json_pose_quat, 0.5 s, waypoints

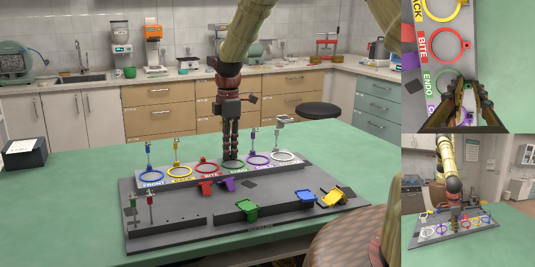R 750 -135 58, 0 0 -100, 98 -20 0, 20. Base. Camera -114 394 483, 84 -42 -34, -46 -89 -3
{"arm": {"position": [0.750, -0.135, 0.058], "rotation": [0.002, -0.776, -0.631, 0.000], "gripper": 0.020}, "base": [0.000, 0.000, 0.000]}

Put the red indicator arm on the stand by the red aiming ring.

{"arm": {"position": [0.716, -0.086, 0.109], "rotation": [0.001, -0.776, -0.631, -0.001], "gripper": 0.044}, "base": [0.000, 0.001, -0.001]}
